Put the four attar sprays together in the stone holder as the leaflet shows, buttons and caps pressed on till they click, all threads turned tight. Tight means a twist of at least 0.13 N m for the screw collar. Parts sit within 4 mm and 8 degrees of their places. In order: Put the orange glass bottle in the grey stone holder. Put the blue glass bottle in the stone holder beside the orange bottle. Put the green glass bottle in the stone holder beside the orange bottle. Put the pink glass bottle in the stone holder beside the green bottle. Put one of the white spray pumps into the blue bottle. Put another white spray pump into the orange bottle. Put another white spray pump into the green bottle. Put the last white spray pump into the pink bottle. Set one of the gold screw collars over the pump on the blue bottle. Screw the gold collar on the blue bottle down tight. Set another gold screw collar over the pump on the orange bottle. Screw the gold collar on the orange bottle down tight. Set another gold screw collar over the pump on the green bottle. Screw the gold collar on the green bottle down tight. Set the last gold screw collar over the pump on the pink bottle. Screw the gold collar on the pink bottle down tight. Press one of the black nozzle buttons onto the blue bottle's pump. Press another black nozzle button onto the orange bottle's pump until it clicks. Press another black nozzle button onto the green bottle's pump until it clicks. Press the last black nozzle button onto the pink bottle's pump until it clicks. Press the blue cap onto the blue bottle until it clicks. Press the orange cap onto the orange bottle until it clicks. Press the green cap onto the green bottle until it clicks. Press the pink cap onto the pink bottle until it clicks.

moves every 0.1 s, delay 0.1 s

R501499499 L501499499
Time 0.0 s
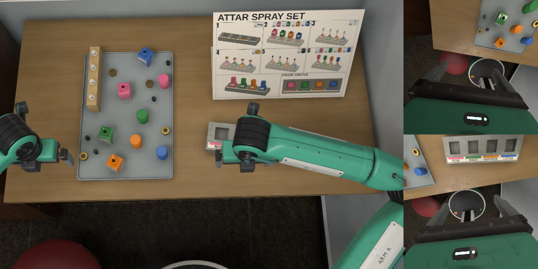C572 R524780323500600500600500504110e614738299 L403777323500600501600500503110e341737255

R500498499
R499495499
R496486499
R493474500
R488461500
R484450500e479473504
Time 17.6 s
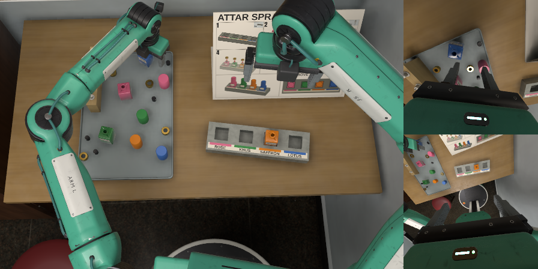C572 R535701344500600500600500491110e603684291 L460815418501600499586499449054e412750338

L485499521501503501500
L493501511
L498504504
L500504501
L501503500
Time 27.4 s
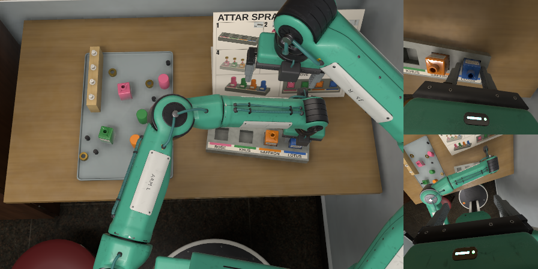C572 R536701343499600500600501491110e603684291 L571827354500600499599500489048e481750342

L496471500
L491476499
L480485500500501500500
L468494500500501500506
L454498501500501500500e457494507
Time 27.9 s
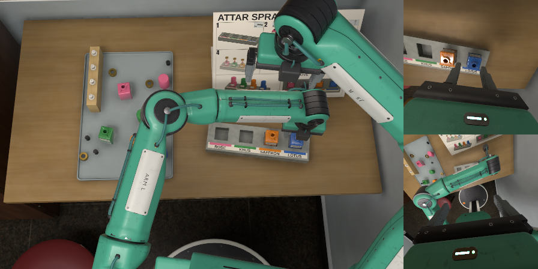C572 R536701343499600500600501491110e604684291 L567815354500600499599500488048e476743342

L444498501500501500500e447491505
L437499501500501500500e441493503
L434500501500502500500e438497500
L433499501e437498496
L433499501499501500500e436498491
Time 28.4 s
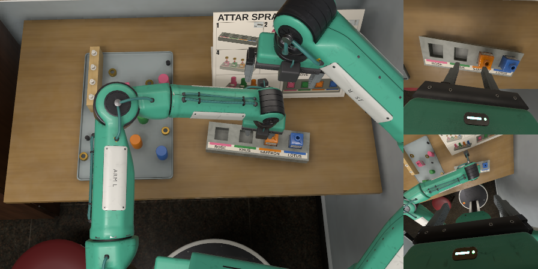C572 R535701343499600500600501491110e604684291 L538815356501600500599499486054e448739344

L432499501499501501500e437499487
L433499501e440502484
L433499502500502501500e442503480
L433500502e441504475
L433500501e443505471
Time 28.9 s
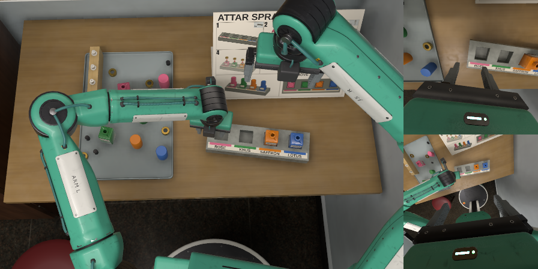C572 R535701343499600500600501491110e604684291 L499815357501600500599499483054e408739334

L434499501500501501500e445507468
L434499501500502501500e448509465
L434499501e451510462
L434500502500501501500e455510460
L435499501500502501500e460511459
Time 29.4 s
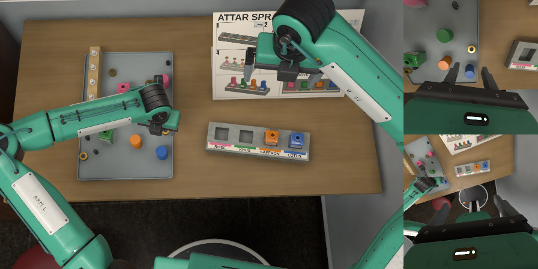C572 R535701343500600500600500491110e604684291 L468815358501600500598499481054e385742318

L437499501e464513459
L440499501e471511462
L449499501500501501500
L460499501
L474502500
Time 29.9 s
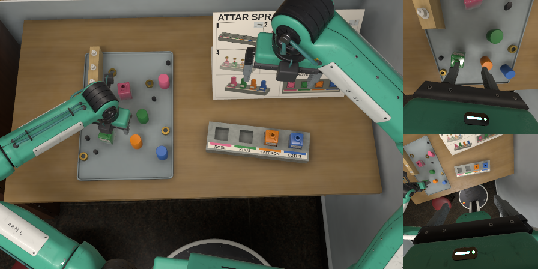C572 R535701343500600500600500491110e604684291 L433815359500600500598500478054e365749294

L486504500
L495505500
L499504500
hold
hold
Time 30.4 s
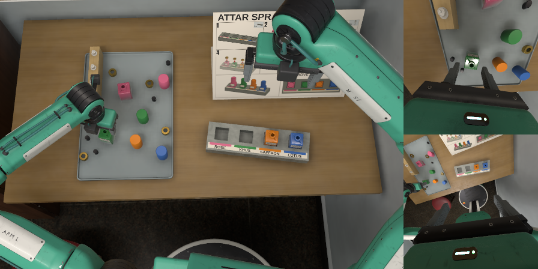C572 R535701344500600500600500491110e604684291 L427818359500600500598500478054e364751292

hold
hold
hold
L502499499
L503499498
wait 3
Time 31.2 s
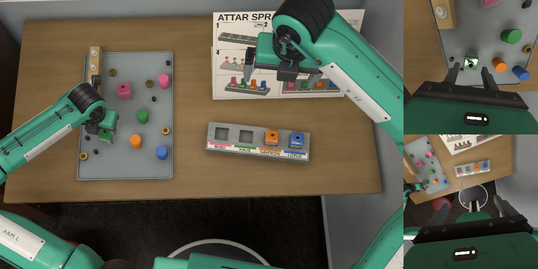C572 R535701343500600500600500491110e603684291 L428818359500600500598500478054e364751292

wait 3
L501505500
L501513500
L500519499
L500522499
L501519499
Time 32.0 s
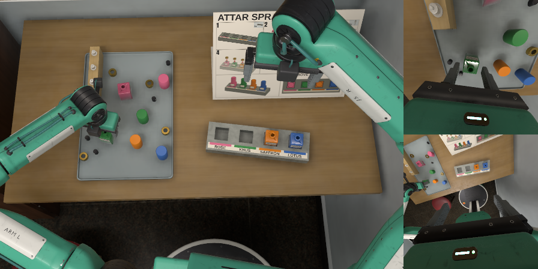C572 R535701344500600500600500491110e603684291 L428824359500600500598500478054e364752293

L501515499e502500504
L500507499
hold
L501499499
L501499499500500500472
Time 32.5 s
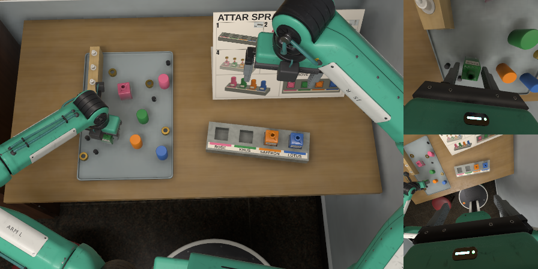C572 R535701343500600500600500491110e603685291 L428830359500600500598500478054e365753294

hold
hold
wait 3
L501496499
L503491499
L510481499
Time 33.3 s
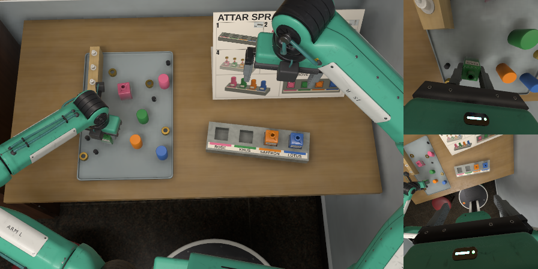C572 R535701344500600500600500491110e603685291 L428829359500600500598500478038e365753294

L519471499500499500500
L533465499
L545465500500499500500
L556474499500499500500e528480536
L563484499500498500500e536480542
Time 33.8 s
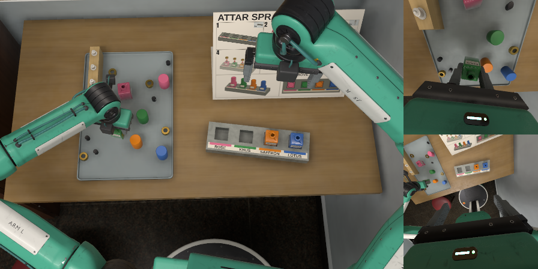C572 R535701343500600500600500491110e603684291 L443814360500600500598500480038e372745305

L566493499500498500500e541484544
L566497499e545489543
L566498499500498499500e548489540
L566499498
L567499498501498500500
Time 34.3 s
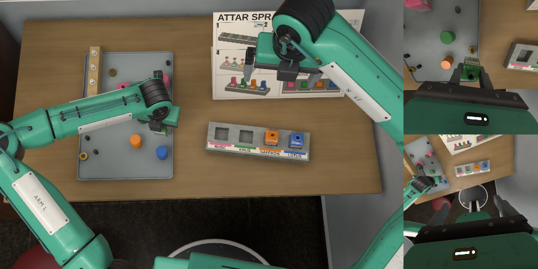C572 R535701344500600500600500491110e603684291 L474812359500600500599500483038e391739323

L567499499501498500500e556496532
L567499499500498499500e559496528
L566499499500498499500e560498524
L564499499e560501520
L560500499501499499500e556502515
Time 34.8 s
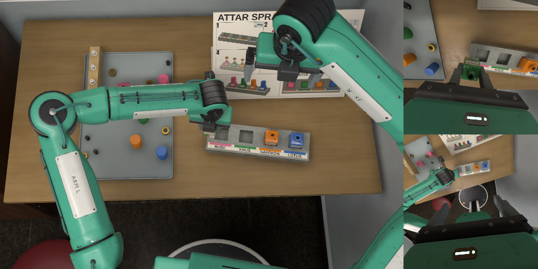C572 R535701344500600500600500491110e603684291 L509812359500600499599500487038e421736339

L549504499501499499500
L537509500
L523515500500499500500
L512518500
L504515499
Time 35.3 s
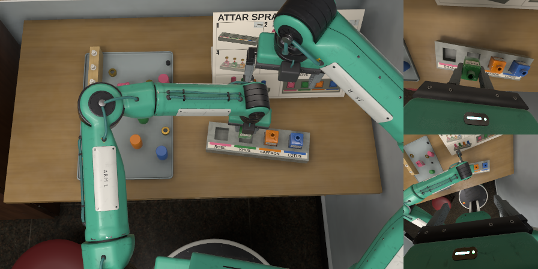C572 R536701343499600500600501491110e603684291 L533816359500600500599500488038e444739344

L501508499
hold
hold
hold
hold
hold
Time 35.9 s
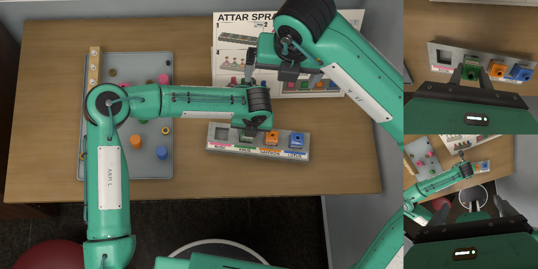C572 R535701343499600500600501491110e604684291 L534821359500600500599500489038e445742345

L498499500
hold
hold
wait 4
L500500498501500499500
L500503497
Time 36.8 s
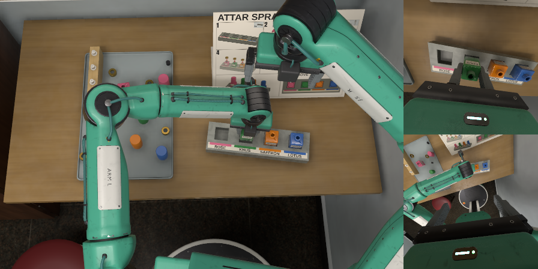C572 R535701343499600500600501491110e604684291 L534821359500600500599500489038e445742345

L500506498
L500508499
L500510499e503504501
L500512499
L500510499
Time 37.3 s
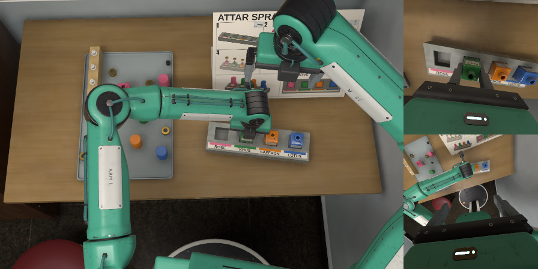C572 R535701344499600500600501491110e604684291 L534825358500600500599500489038e445744345

L499508499
hold
hold
hold
L500500499500500500510
hold
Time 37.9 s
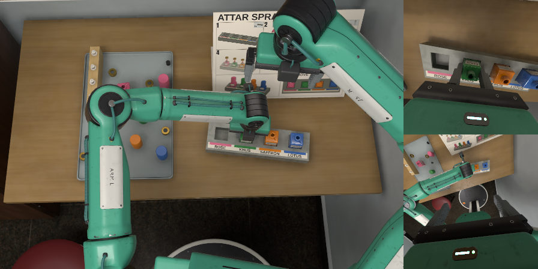C572 R535701343499600500600501491110e604684291 L534828358501600500599500489038e446746346

hold
hold
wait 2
L500496500
L500491500
L500481499
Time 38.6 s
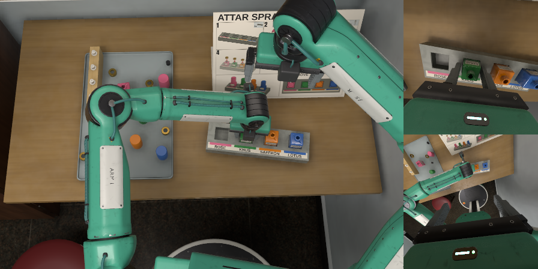C572 R535701343499600500600501491110e604684291 L534828359500600500599500489048e446746346

L499473499
L495471500500501500500
L490476502500504500506e490487496
L480485507500508500500
L469493512500512500500
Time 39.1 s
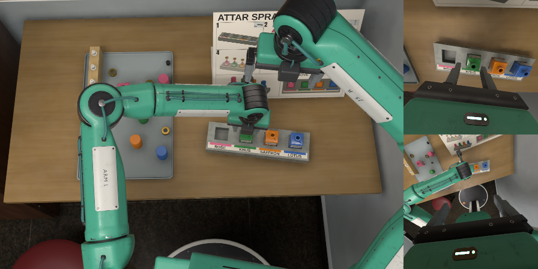C572 R535701343499600500600501491110e603684291 L531816359501600501599499485048e442740344

L456498516500517500500
L446499520500521500500e454505491
L440499522500523501500e452506488
L438499523500524501500e454507486
L438500523499525500500e455509484
